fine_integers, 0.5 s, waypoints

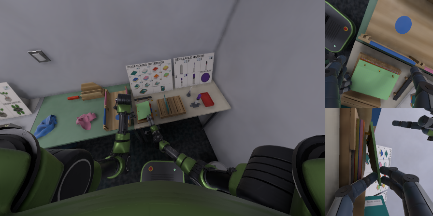R 516 124 824, 89 43 16, -23 12 97, 3, tips 0 -10 144, 12 10 146, -12 10 146. L 532 279 901, 0 0 -100, 82 57 0, 126, tips 0 75 145, 12 -74 147, -12 -74 147. Base. Head 2 58. Camera 101 3 1648, 52 1 -85, 3 -100 0
51578,12407,82437,7023,14247,14706,319,0,-1045,14357,1151,967,14633,-1152,999,14633,53186,27917,90080,14505,27849,13,12610,0,7518,14543,1152,-7409,14653,-1151,-7408,14653,0,0,0,266,10176

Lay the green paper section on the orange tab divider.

49005,10473,82602,7271,15994,12795,698,0,-1266,14513,1152,1167,14632,-1151,1187,14624,53197,27882,90167,14504,27849,23,12610,0,7519,14543,1151,-7410,14652,-1151,-7410,14652,19,-24,-5,266,10176
